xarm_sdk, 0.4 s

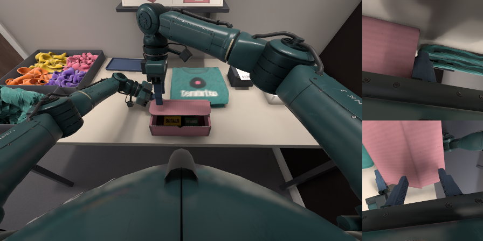R 469 69 198, -22 1 -98, -98 1 22, 61. L 600 83 38, -2 -85 -53, 100 -2 0, 0. Base. Head 0 52. Camera 105 0 530, 62 0 -79, 0 -100 0
right.set_servo_cartesian([468.9, 68.7, 198.2, 167.5, 0.2, -90.4])
right.set_gripper_position(470)
left.set_servo_cartesian([599.9, 82.6, 38.5, 179.6, 57.9, 88.3])
left.set_gripper_position(0)
base.move(0.0, 0.0, 0.0)
head.move(0.1, 52.0)

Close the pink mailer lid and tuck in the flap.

right.set_servo_cartesian([475.6, 67.7, 193.1, 164.0, 0.2, -90.4])
left.set_servo_cartesian([599.9, 82.8, 38.5, 179.6, 58.0, 88.3])
base.move(0.0, 0.1, 0.0)
head.move(0.2, 51.9)
